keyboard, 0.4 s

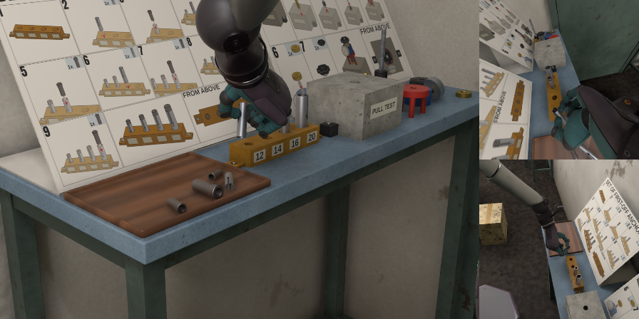R 1 292 961, -42 73 54, 90 26 35, 2, tips 17 34 106, 19 58 108, 7 45 63, -10 43 56, -22 42 51. Camera 364, 0 34 94, 100 0 0

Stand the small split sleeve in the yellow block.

> d31 f9 w41 i9 e6 j5 x2
